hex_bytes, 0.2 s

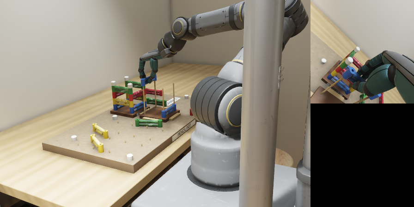R -40 279 1125, -17 98 10, -80 -19 57, 7, tips 11 30 104, 18 49 106, 4 51 106. Base. Camera 1230, -1 31 95, 100 5 0

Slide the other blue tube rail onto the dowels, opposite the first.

8077FD834800800800FFF800800800800800800800800800800800800
